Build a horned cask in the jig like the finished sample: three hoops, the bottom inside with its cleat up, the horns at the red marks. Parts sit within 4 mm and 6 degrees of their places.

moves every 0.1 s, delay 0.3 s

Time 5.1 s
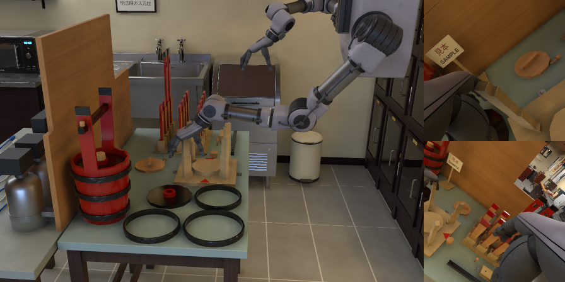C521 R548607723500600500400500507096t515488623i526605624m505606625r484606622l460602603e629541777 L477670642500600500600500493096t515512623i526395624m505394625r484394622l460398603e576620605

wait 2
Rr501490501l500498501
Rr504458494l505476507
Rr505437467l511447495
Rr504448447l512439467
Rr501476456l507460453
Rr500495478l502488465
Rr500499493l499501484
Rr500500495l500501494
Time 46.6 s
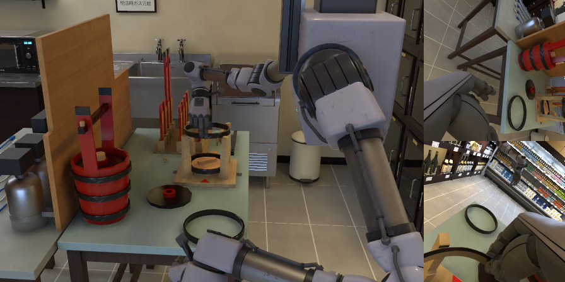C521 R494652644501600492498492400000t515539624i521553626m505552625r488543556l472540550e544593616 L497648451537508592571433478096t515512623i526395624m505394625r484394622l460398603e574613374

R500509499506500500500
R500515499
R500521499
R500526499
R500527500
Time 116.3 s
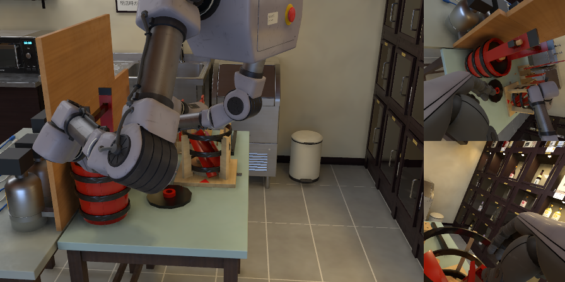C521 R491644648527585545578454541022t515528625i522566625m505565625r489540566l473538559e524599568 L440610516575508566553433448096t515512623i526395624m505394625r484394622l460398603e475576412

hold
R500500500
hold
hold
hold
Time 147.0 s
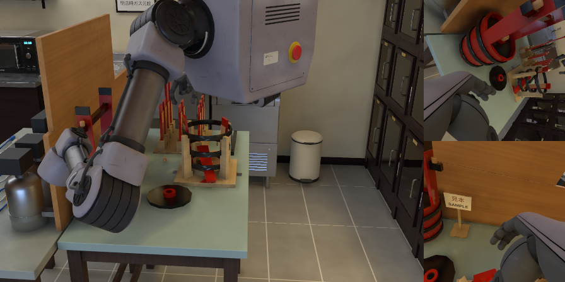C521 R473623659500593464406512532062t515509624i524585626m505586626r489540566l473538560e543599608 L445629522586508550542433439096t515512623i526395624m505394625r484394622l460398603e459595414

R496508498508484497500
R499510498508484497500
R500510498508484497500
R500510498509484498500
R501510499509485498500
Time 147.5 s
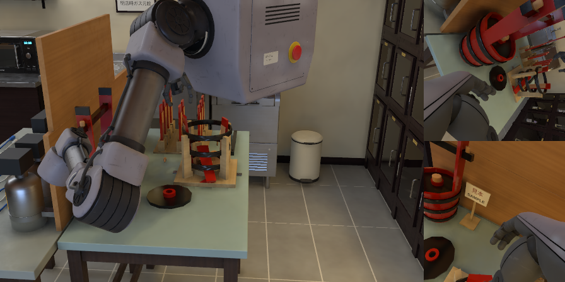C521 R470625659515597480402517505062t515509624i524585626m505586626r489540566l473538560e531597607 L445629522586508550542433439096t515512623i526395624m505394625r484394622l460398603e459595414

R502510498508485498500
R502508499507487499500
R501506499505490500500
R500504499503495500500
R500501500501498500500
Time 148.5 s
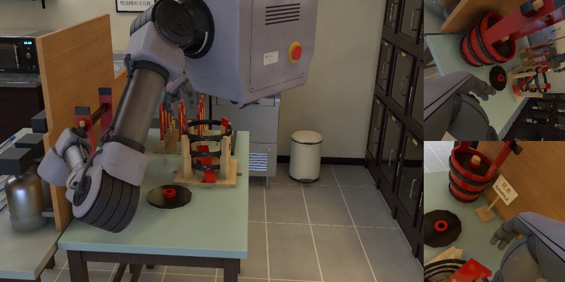C521 R471631659521598506406522473062t515509624i524585626m505586626r489540566l473538560e527599602 L445629522586508550542433439096t515512623i526395624m505394625r484394622l460398603e459595414

R506507498500500506500i500496500m500495500
R505509499t500504500i500495500m500495500
R504511499500499503500t500504500m500495500
R503513500i500495500m500495500
R502512501t500504500i500495500m500495500
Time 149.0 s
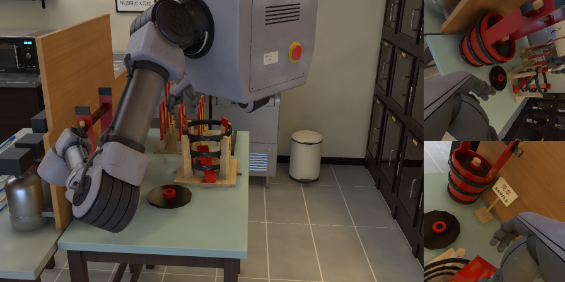C521 R474635658514599506405515473051t515514624i524582626m505580625r489540566l473538560e534602601 L445629522586508550542433439096t515512623i526395624m505394625r484394622l460398603e459595414

R500507500i500495500m500495500
R500503500t500504500i500495500m500495500
Rt500504500i500495500m500495500
Rt500504500i500495500m500495500
Rt500504500i500495500m500495500
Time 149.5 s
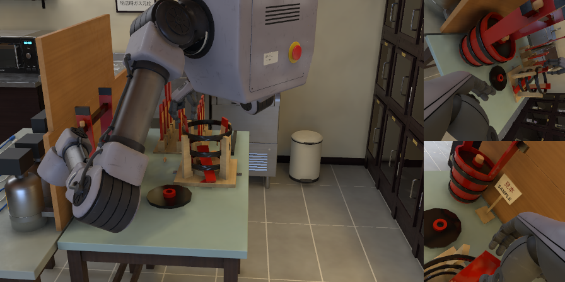C521 R475640658511599506405513472038t515520624i523574625m505572625r489540566l473538560e537603600 L445629522586509550542433439096t515512623i526395624m505394625r484394622l460398603e459595414

Rt500504500i500495500m500495500
Rt500504500i500495500m500495500
Rt500504500i500495500m500495500
Rt500504500i500495500m500495500
Rt500505500i500495500m500495500
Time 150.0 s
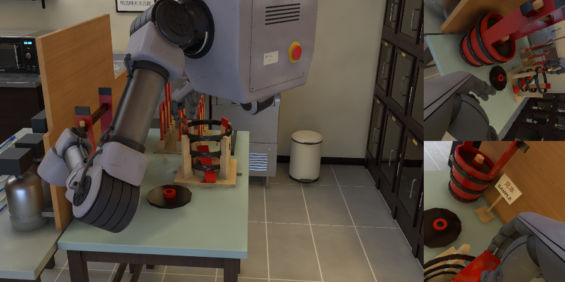C521 R475640658511599506405513472025t515525624i522566625m505564625r489540566l473538560e537603600 L445629522586508550542433439096t515512623i526395624m505394625r484394622l460398603e459595414

Rt500505500i499495500m500495500
Rt500505500i499495500m500495500
Rt500505500i499494500m500495500
Rt500505500i499494500m500494500
Rt500502499i500495499m500498499
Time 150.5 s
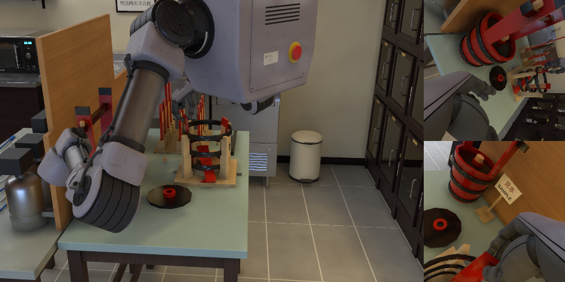C521 R475640658511599506405513472011t515532624i521559626m505557626r489540566l473538560e537603600 L445629522586508550542433439096t515512623i526395624m505394625r484394622l460398603e459595414

Rt502518493i499492496m500492495r500500499l500500499
Rt504533485i499486493m500486491r500500497l500500497
Rt505541479i499482491m500482489
Rt505538480i498481491m500482489r500500497
R500499500i498480490m500481489r500500497l500500498
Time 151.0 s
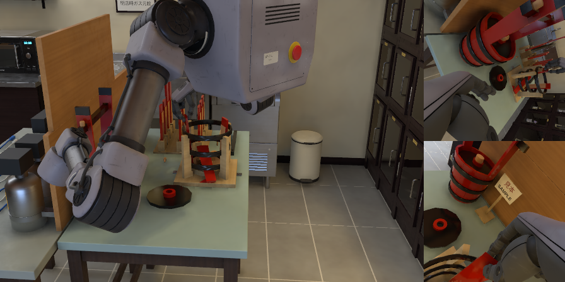C521 R475640658512599506405513472005t515534624i521554625m505553625r489540565l473538559e537603600 L445629522586508550542433439096t515512623i526395624m505394625r484394622l460398603e459595414

R504493502499499501500l500500498
R510485505498498503500r500500497l500500498
R514479507498497504500m500481488r500501497l500500498
R515478507498496505500
R515480507497496505500r500501498l500501498
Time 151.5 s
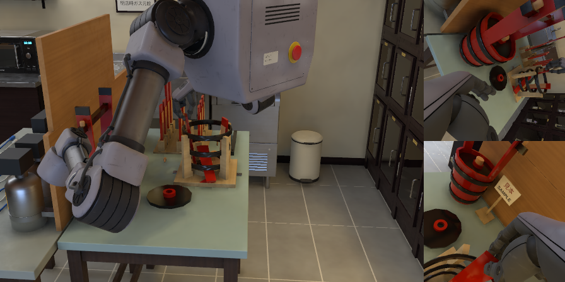C521 R476638658510599505405511471003t515536624i521555625m505554625r489540561l473538555e538603601 L445629522586509550542433439096t515512623i526395624m505394625r484394622l460398603e459595414

R518482508497496505500
R523486509497496505500r500501498l500501498
R527493508498495505500
R528496508498495505500
R529498509498495505500r500501499l500501499
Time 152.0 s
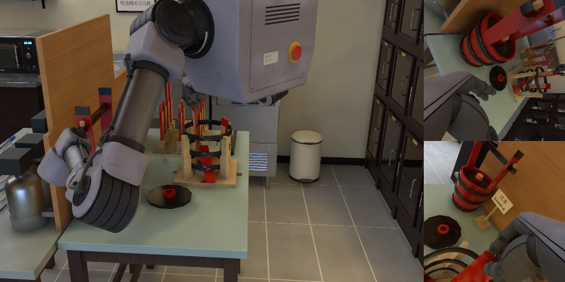C521 R485627663501600501407501464003t515536624i521555625m505554625r488541557l473539553e550598609 L445629522586508550542433439096t515512623i526395624m505394625r484394622l460398603e459595414

R528499509498496505500
R526500509498496505500
R525501510498495505500
R523502511498496505500
R521502510498496504500
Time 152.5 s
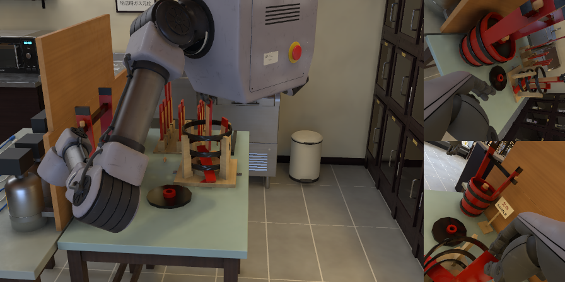C521 R500625667492600498411491456003t515536624i521555625m505554625r488543555l472540551e567591615 L445629522586508550542433439096t515512623i526395624m505394625r484394622l460398603e459595414

R517501507498497503500
R510501504499498502500
R505501502
hold
R501500501
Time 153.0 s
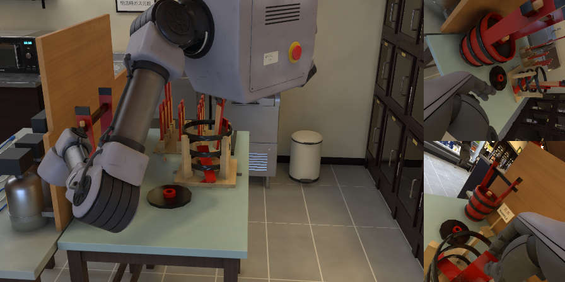C521 R510626672484598493415483450003t515536624i521555625m505554625r488543555l472540551e573585619 L445629522586508550542433439096t515512623i526395624m505394625r484394622l460398603e459595414

hold
hold
R505500502499500502500
R509500504499500503500
R509500504499500502500
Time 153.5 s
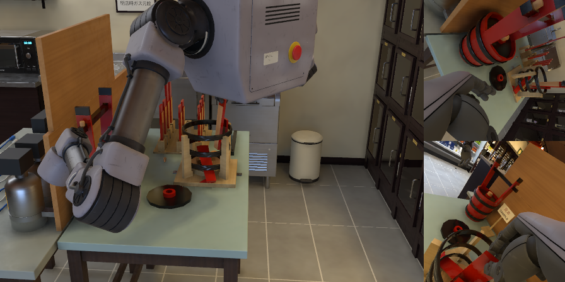C521 R511626673484598493415483450003t515536624i521555625m505554625r488543555l472540551e574584619 L445629522586508550542433439096t515512623i526395624m505394625r484394622l460398603e459595414

R506500503499500501500
R505500502
R505500502
R504500502
R502500501
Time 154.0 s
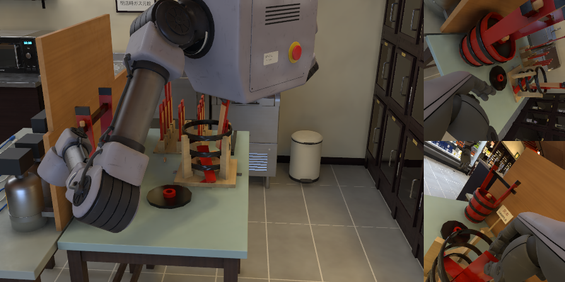C521 R515626674481598491416479450003t515536624i521555625m505554625r488543555l472540551e575583620 L445629522586508550542433439096t515512623i526395624m505394625r484394622l460398603e459595414

R496500498500501500500
R491500494500502500500
R492501493500504500500
R497501494500506499500
R500500495500508499500
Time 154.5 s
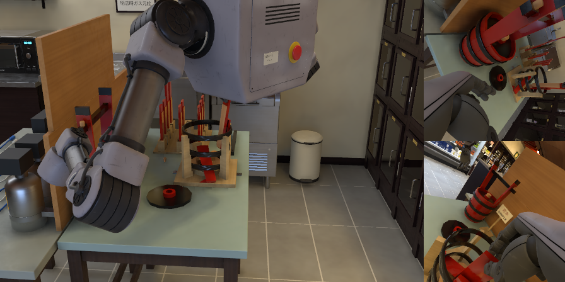C521 R515626674481598491415479451003t515536624i521555625m505554625r488543555l472540551e576582620 L445629522586508550542433439096t515512623i526395624m505394625r484394622l460398603e459595414

R501500496501508500500
R501501496501507500500
R501501495500507499500
R500501495500507499500
R500501495500508499500
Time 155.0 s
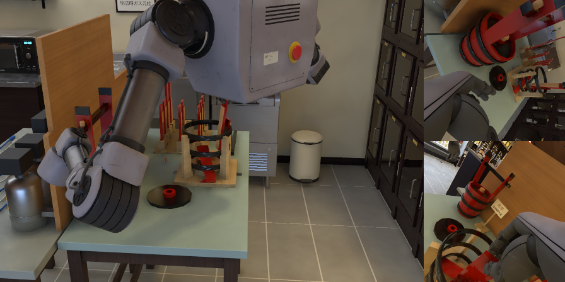C521 R514627671481598495410481462003t515536624i521555625m505554625r488543555l472540551e583583617 L445629522586508550542433439096t515512623i526395624m505394625r484394622l460398603e459595414

R500501495500508500500
R501501495500507500500
R501501495501507499500
R500501495501507499500
R500501495500508500500
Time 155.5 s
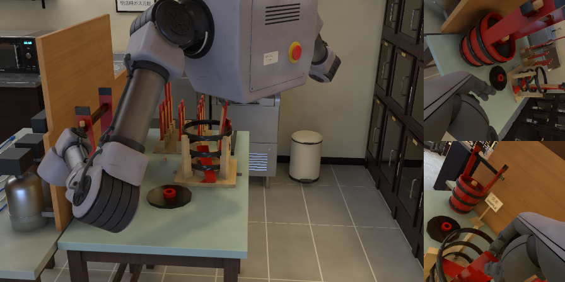C521 R514628669482598497405482475003t515536624i521555625m505554625r488543555l472540551e592580614 L445629522586508550542433439096t515512623i526395624m505394625r484394622l460398603e459595414

R502502495500508500500
R505505494500507500500
R508509492500507501500
R510511492500507502500
R511511493500506501500
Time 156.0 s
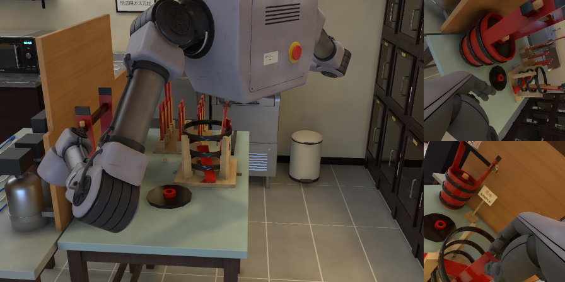C521 R515629666484599500402484489003t515536624i521555625m505554625r488543555l472540551e600576612 L445629522586508550542433439096t515512623i526395624m505394625r484394622l460398603e459595414

R507507496500504501500
hold
R499500500500500500500
hold
R500500500
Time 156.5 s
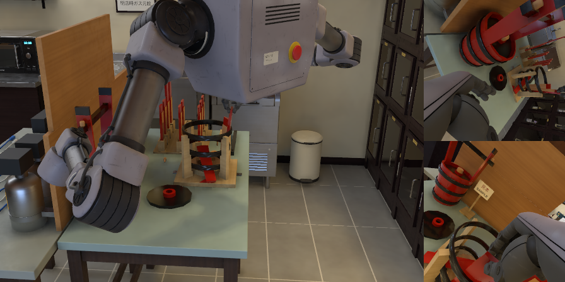C521 R519633663482598502402482499003t515536624i521555625m505554625r488543555l472540551e608568611 L445629522586508550542433439096t515512623i526395624m505394625r484394622l460398603e459595414

hold
R500500499501500500500
R500501498502500501500
R500505499
R499511500500500500500
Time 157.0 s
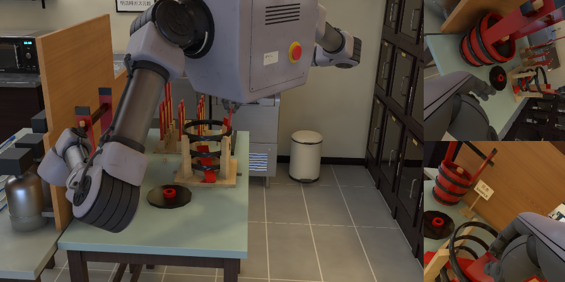C521 R519633663482598502402482499003t515536624i521555625m505554625r488543555l472540551e608568610 L445629522586508550542433439096t515512623i526395624m505394625r484394622l460398603e459595414

R498513500
R499512500
R500507501500500498500
R499503500
R499501500500500498500
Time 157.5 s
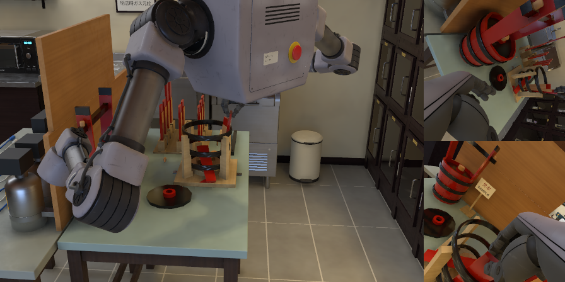C521 R518638662481598503402481499003t515536624i521555625m505554625r488543555l472540551e607573608 L445629522586509550542433439096t515512623i526395624m505394625r484394622l460398603e459595414

R500501500500500497500
R499504501
R499509501500500500500
R499513501500500501500
R499516501500500501500
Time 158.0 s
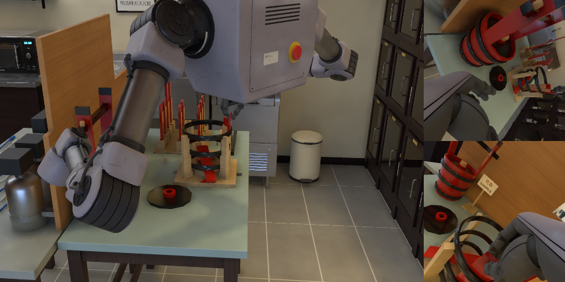C521 R518640662485599503401485499003t515536624i521555625m505553625r488543555l472540551e605577607 L445629522586508550542433439096t515512623i526395624m505394625r484394622l460398603e459595414

R499516500
R499513500501500501500
R500506501
hold
R500502499
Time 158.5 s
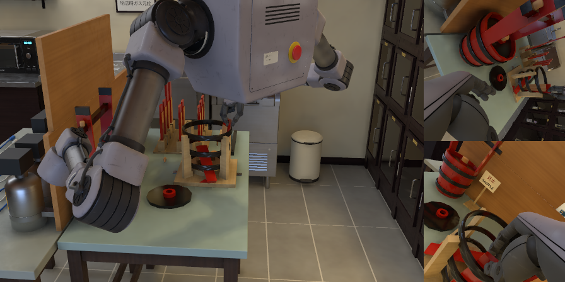C521 R518647663484599503401484499003t515536624i521555625m505553625r488543555l472540551e600585604 L445629522586508550542433439096t515512623i526395624m505394625r484394622l460398603e459595414

R500502499t505536481i498479489
hold
hold
R501502499t502519493i499489496m500490495
Rt500501500i500500501m500499500
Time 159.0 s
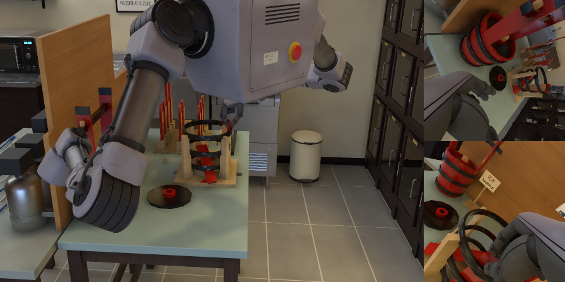C521 R518648663483598504401483499003t515536624i521555625m505553625r488543555l472540551e600586604 L445629522586508550542433439096t515512623i526395624m505394625r484394622l460398603e459595414

R502502499t500499500i500501500m500501500
R502502499499500500500
R502501499t500500499i500500499m500500499
R501497500t500499499i500500499m500500499
R502488500t500495499i500504499m500504499r500500501
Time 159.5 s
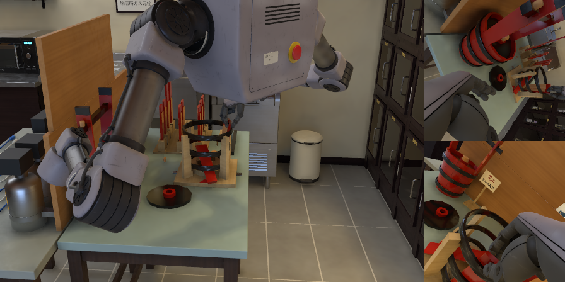C521 R518648663483598504401483499007t515534624i521557626m505556626r488543555l472540551e600586604 L445629522586508550542433439096t515512623i526395624m505394625r484394622l460398603e459595414

R503478500t500493500i501509499m500510499r500498505l500499504
R503476501500502500500t500490501i501512500m500514500r500497506l501498505
R500479501500506500500t500490501i501512500m500513500r500497507l501498507
R496488501498513499500t500489501i501510501m500511501r500499506
R492495502497520498500t500489500i501510500m500510500l500500503
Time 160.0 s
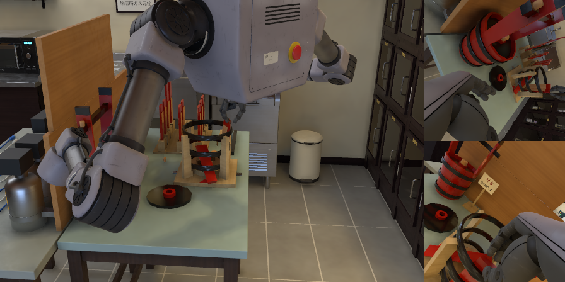C521 R519642663483599503401483499019t515529623i522563625m505563625r488541558l473539553e603580606 L445629522586508550542433439096t515512623i526395624m505394625r484394622l460398603e459595414

R490500503497524499500t500488500i501510500m500510500
R489502504498525499500t500492500i501508500m500508500l500500501
R489502504498526499500r500500501
R488503504497528499500
R489504505497528500500
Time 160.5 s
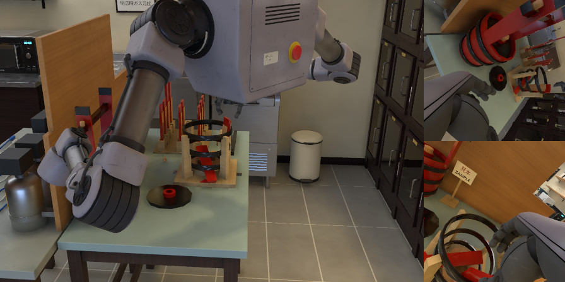C521 R516638664487599504406486531053t515513624i524580625m505580625r489540565l473538559e606579604 L445629522586508550542433439096t515512623i526395624m505394625r484394622l460398603e459595414

R489504505497528500500
R489505505497528500500
R489505505497528500500
R489505504496528500500
R490505504497528500500
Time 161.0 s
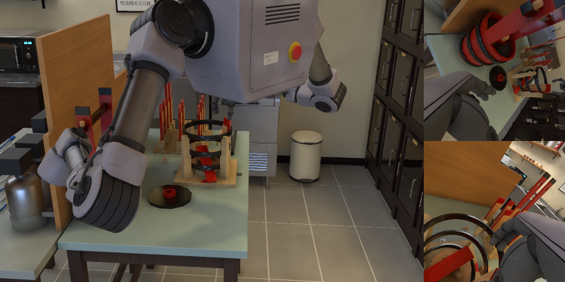C521 R510639667489599503435490575058t515510624i524583625m505583625r489540566l473537559e593599592 L445629522586508550542433439096t515512623i526395624m505394625r484394622l460398603e459595414

R489506504497528501500
R489507503497527502500
R490506504497528502500
R490506504497529502500
R489507504498528502500
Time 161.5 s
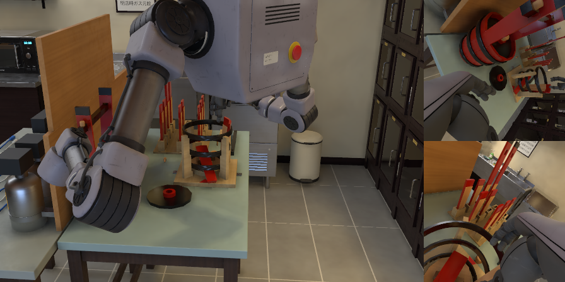C521 R504642669488599503481495598058t515510624i524583625m505583625r489540566l473537559e570612584 L445629522586508550542433439096t515512623i526395624m505394625r484394622l460398603e459595414

R489507503498528502500
R490507503498528502500
R490507503499528503500
R490507503499527503500
R491508502499528503500
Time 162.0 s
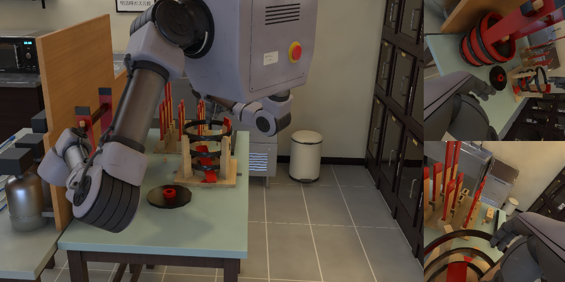C521 R499645671484599505535500594058t515510624i524583625m505583625r489540566l473537559e548615581 L445629522586508550542433439096t515512623i526395624m505394625r484394622l460398603e459595414

R491508503500528503500
R492509502501527503500
R493509502501527503500
R494509502501526503500
R495508501501522503500
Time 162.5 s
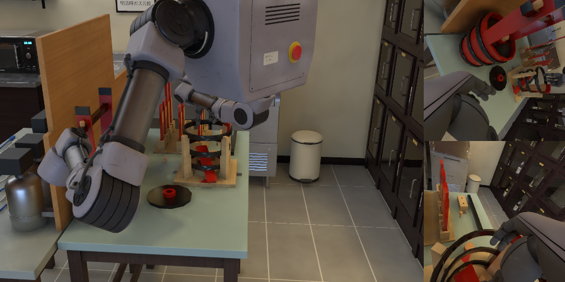C521 R494649673483598513578505563058t515510624i524583625m505583625r489540566l473537559e531611584 L445629522586508550542433439096t515512623i526395624m505394625r484394622l460398603e459595414

R497507500501517502500
R499504500500510501500
R500501500
hold
hold
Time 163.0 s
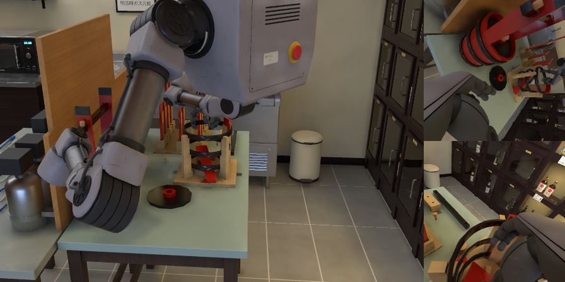C521 R491654674485596522596509527058t515510624i524583625m505583625r489540566l473537559e521604589 L445629522586508550542433439096t515512623i526395624m505394625r484394622l460398603e459595414

hold
R500505500e500506500 L500505500e499505500
R500513500e500514500 L500513500e499513500
R500519500e500519500 L500518500e499519500
R500518500e500519500 L500518500e499518500
R500514500e500515500 L500514500e499514500
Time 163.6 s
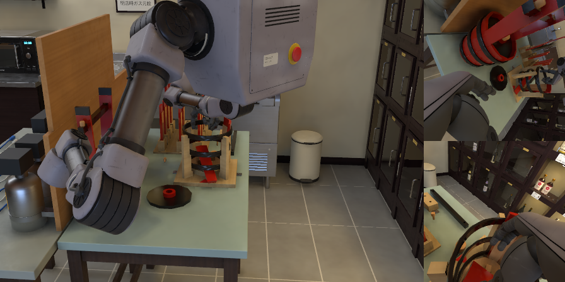C521 R491655674485596522596509526058t515510624i524583625m505583625r489540566l473537559e520605590 L445631522586509550542433439096t515512623i526395624m505394625r484394622l460398603e459596414

hold
hold
hold
L500501500
hold
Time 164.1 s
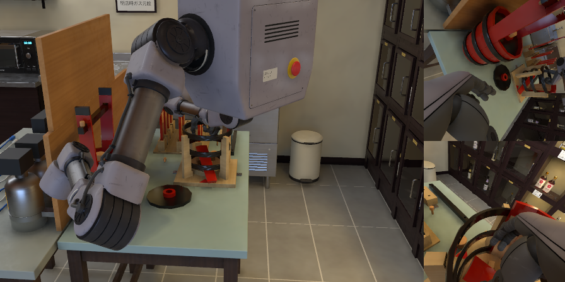C521 R491662674485596522596509526058t515510624i524583625m505583625r489540566l473537559e520613590 L445638522586508550542433439096t515512623i526395624m505394625r484394622l460398603e459604413

R500502500
R499510501499500499500
R499518501498500498500
R499520501497500498500
R499520500497500498500
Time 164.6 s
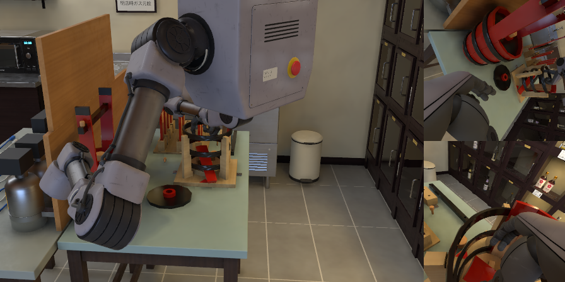C521 R491663674485597522596509526058t515510624i524583625m505583625r489540566l473537559e520612590 L445638522586508550542433439096t515512623i526395624m505394625r484394622l460398603e459604414

R499518501498500499500
R499516500498500499500
R500514500
R500513501
R500513500
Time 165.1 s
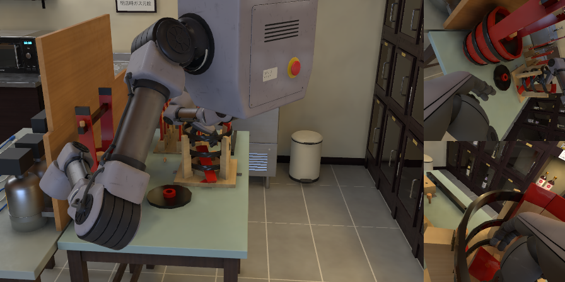C521 R491674674489598517597507525058t515510624i524583625m505583625r489540566l473537559e516608593 L445638522586508550542433439096t515512623i526395624m505394625r484394622l460398603e459604414

R500511500
R500506500
hold
hold
hold
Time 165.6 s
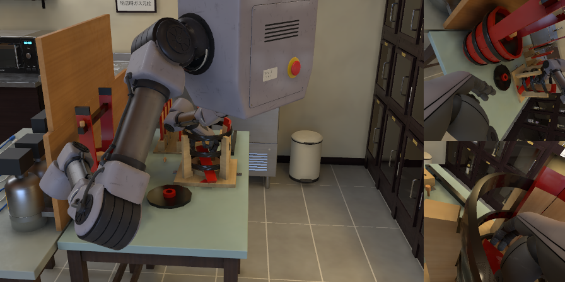C521 R491681674489598516597506525058t515510624i524583625m505583625r489540566l473537559e513605596 L445638522586508550542433439096t515512623i526395624m505394625r484394622l460398603e459604414

R500499500
hold
R501499500
hold
R500500500
hold
Rt500503500i500498500m500498500
